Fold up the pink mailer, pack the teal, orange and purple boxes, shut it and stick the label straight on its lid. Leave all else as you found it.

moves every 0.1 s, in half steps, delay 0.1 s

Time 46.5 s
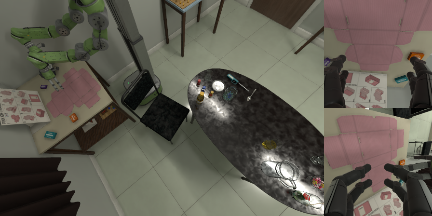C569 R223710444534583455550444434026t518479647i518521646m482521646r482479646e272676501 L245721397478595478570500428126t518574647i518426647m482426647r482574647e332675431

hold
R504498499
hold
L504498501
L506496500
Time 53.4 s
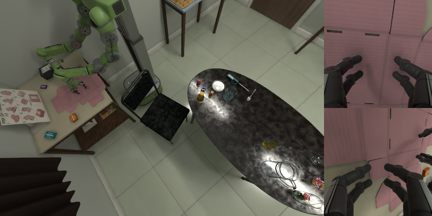C569 R223760444535583456551444435026t518479647i518521646m482521646r482479646e272712501 L269764405498600500425499434065t519541647i518459647m482459647r482541647e342715430

hold
R502498499
hold
L503502501
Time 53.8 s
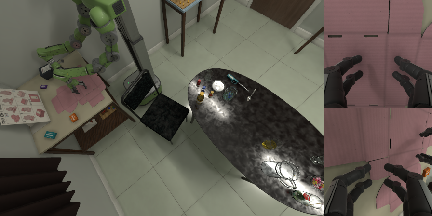C569 R223760444535583456551444435026t518479647i518521646m482521646r482479646e273713501 L269764406501600500421501439065t519541647i518459647m482459647r482541647e341715430

L501516502
R502500499 L501532502
R498516494501498502500 L501534502
R496532487501494502500 L501528502
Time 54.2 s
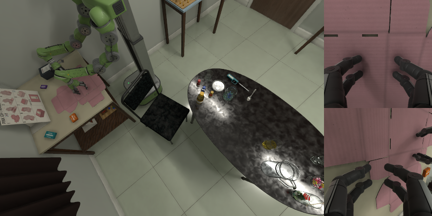C569 R222761444535583456551444435026t518479647i518521646m482521646r482479646e272712501 L268768406500600500421500439066t519541647i518458647m482459647r482540646e341716430

R497532486
R502520487500498500500 L503524503i500502501
R508510485 L503524503r500502501
R513504483 Li500503501
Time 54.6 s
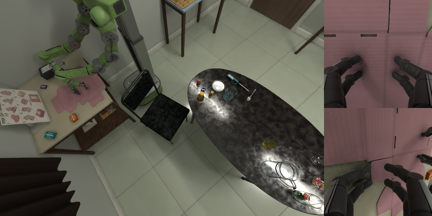C569 R222766442536583457553444436026t518479647i518521646m482521646r482479646e271710499 L268768405500600500421500439067t519540647i518457646m482458646r482539646e340715429

R511502488 Lt500501500i500504501m500502501r500503501
R508502493 Lr500504501
R506496494r500503500 Li500505501
R506486494r500504500 Lt500501500
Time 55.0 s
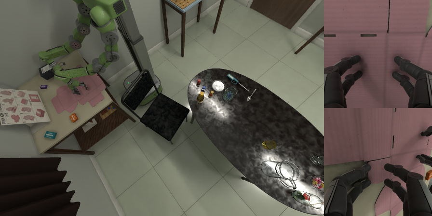C569 R224766440535583457554445436026t518479647i518521646m482521646r482476647e272711498 L268768405500600500421500439067t519540647i518457646m482458646r482540646e340715429

R506476494r500506500 Lm500503501r500504502
R508470491r500508499 Lt500502500i500506501
R511468488 Li500507501r500505502
R514466485r500511497 Lt499500500
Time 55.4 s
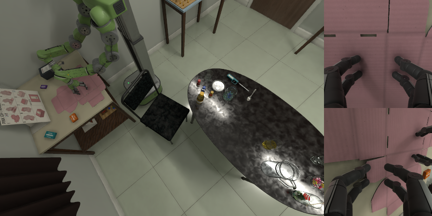C569 R224761440535583457553445436026t518478647i518521646m482521646r482473648e272711498 L268768405500600500421500439069t519542647i518457646m482458646r482540646e340715429

R516468480r500512497 Lt500499500
R515474482r500513497 Li500508501m500504501
R499496503r500513497 Lr500506502
R479520524t500496500i500504500m500504500r500509498 Li500508500
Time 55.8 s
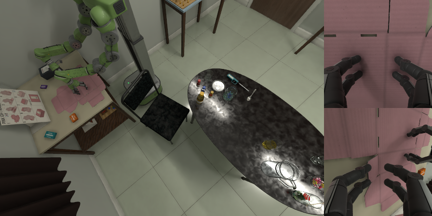C569 R226755437534584457553445436025t518480646i518521646m482521646r482476647e273711497 L268768406500600500421500439068t518541647i518457647m482458647r482540647e340715429

R471538533r500503499
R474540530r500494501 Lr500506501
R485530518r500492501 Li500508500
Rr500492501 Lm500504500
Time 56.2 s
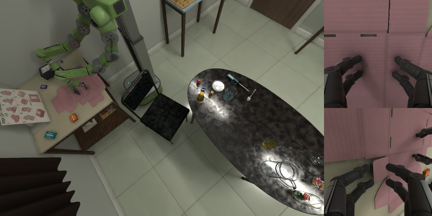C569 R222761443536583457553444437032t518476647i518524646m482524646r482484645e270709499 L268768405500600500421500439066t519541647i518459647m482458647r482540647e340716429

Rr500495501 Lr500507501
hold
R503502497t500497500i500503500m500503500r500496500
R515512480503500501500r500496500 Li500506500r500507501
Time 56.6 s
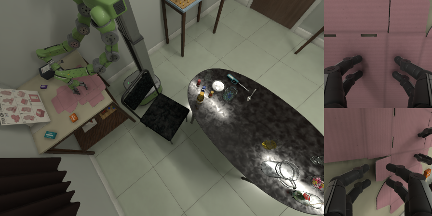C569 R221762444536583457553444436033t518476647i518525646m482525646r482476646e270709500 L268768406500600500421500439065t519541647i518460646m482459647r482540647e340716429

R528518465t500497500
R531514460503500501500
R525502468t500503500i500497500m500497500r500503500 Li500505501
R519478475497500499500t500507499i500491498m500491498r500509498 Lr500508501
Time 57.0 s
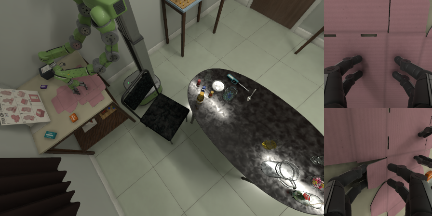C569 R226765437535584458554446436039t518472647i518527647m482527647r482472646e273712497 L268768406500600500421500439065t519541647i518460646m482459647r482540647e340716429

R518456477t500516495i500478493m500478493r500522493
R520454477494500496500t500523491i500468486m500468486r500532486
R522460472494500494500t500496501i500506502m500506502r500495502 Lm500504500
R527472466491500491500r500484506e504504494
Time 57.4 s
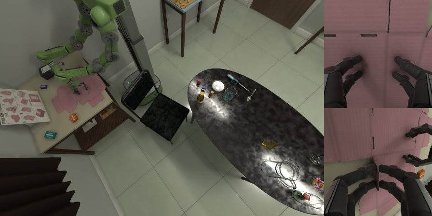C569 R231757433536582456552443437000t518490641i518506640m482506640r482490641e275712496 L268768406500600500421500439065t519541647i518460647m482459647r482540646e340716429

R532478458485500488500t500484505i500522507m500521507r500481506e506506494 Lm500505500
R538500456485498486500t500494502i500510502m500510502r500487503e509510495 Li500505501r500509501
R535512454485498486500i500502500m500503500r500492501e511510494
R532526462488500489500t500501500m500499500 Li500504501
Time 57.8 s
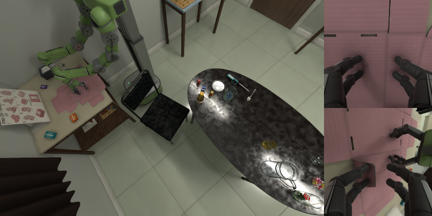C569 R237754424543575449548434443036t518474647i518526647m482526647r482471648e277713494 L268768406500600500421500439065t519541647i518460647m482459646r482540646e340716429

R527534468491500492500t500501500m500499500r500499500
R519538475494500496500r500502500 Lr500509501
R515538482r500504499 Lm500503501
R508524491r500505499 Li500503501
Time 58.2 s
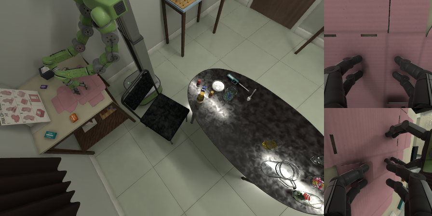C569 R243760418546570445545428447034t518475647i518525646m482525647r482469648e279716493 L268768406500600500421500439065t519541647i518460647m482460646r482540646e340716429

R501504497r500505499 Lr500510501
R491464509
R478426522r500502500 Lm500503500
R465410539
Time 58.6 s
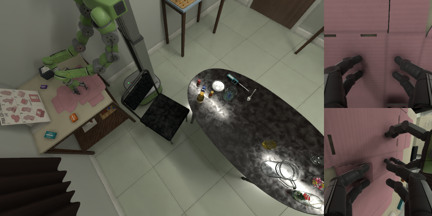C569 R242757418546569445545428447033t518475647i518525646m482525647r482474647e279716493 L268768406500600501421501439065t519541647i518460647m482459647r482540646e340716429

R460416551501498502500t500497500i500503500m500502500r500498500
R487444555503486514500t500492500i500508500m500508500r500492500
R519472551503472527500t500488500i500513500m500513500r500487500 Li500502500r500510501
R541490546503466535500t500490500
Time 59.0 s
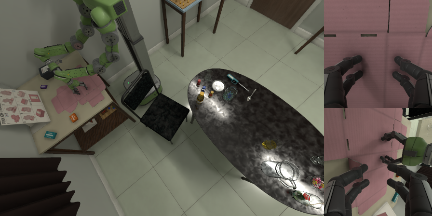C569 R238743429544573448553432449043t518470647i518529646m482529647r482471647e276712496 L268768406500600500421500439065t519541647i518460647m482459647r482540646e340716429

R546492542504464537500 Lm500502500r500511501
R548496543506464536500 L503524503500498500500
R547500541506462536500i500501500m500501500r500499500 Li500502501
R549506540506462536500 Lm500502501
